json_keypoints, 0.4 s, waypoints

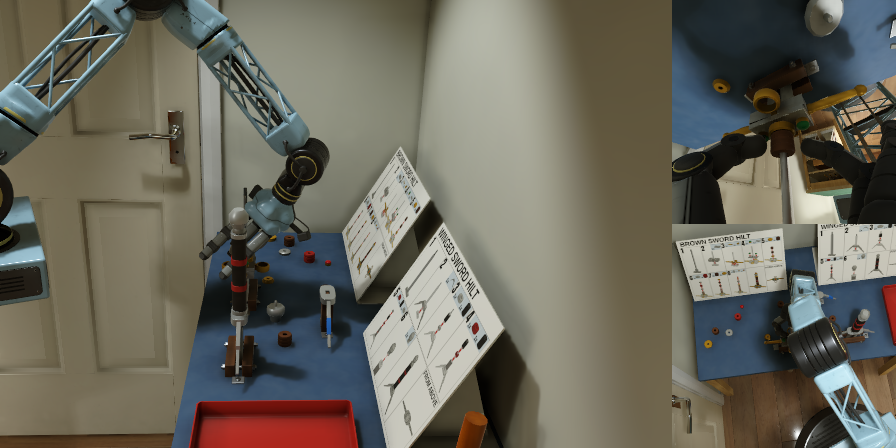R 596 33 122, -39 37 -85, -78 -61 9, 40, tips 0 -33 158, 30 122 159, 0 30 160, -30 122 159. Camera 113 -1361 791, 42 82 -37, 90 -44 4
{"arm": {"points": [642.8, -11.2, 223.3, 619.7, 51.2, 119.0, 572.7, 14.4, 124.6], "thumb": [0.0, -32.8, 157.7], "index": [30.3, 122.1, 159.0], "middle": [0.0, 30.5, 160.0], "ring": [-30.3, 121.7, 159.3]}}

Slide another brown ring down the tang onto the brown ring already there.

{"arm": {"points": [643.9, -12.3, 225.7, 620.9, 50.1, 121.4, 573.8, 13.2, 127.0], "thumb": [0.0, -33.3, 157.8], "index": [30.3, 124.8, 157.5], "middle": [0.0, 30.7, 160.5], "ring": [-30.3, 124.9, 157.0]}}
